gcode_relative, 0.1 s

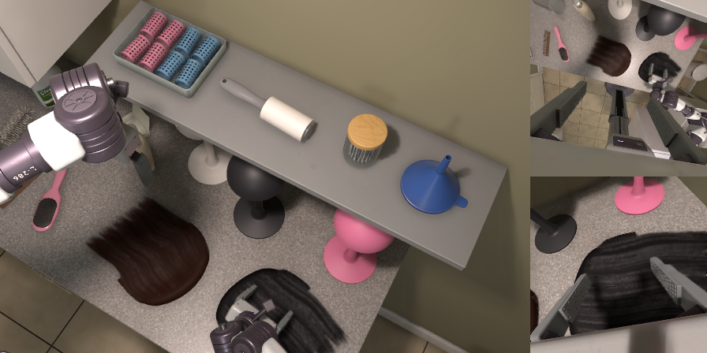R 508 -143 70, 68 -7 -73, -11 -99 -1, 104. L 491 154 603, 0 0 -100, 0 -100 0, 104. Camera 242 -297 1473, 37 22 -90, 50 -87 -1

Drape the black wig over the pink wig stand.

T1 G91 G1 X-1.5 Y6.4 Z-4.7 A-0.1 B0.3 C-2.7 S104.0
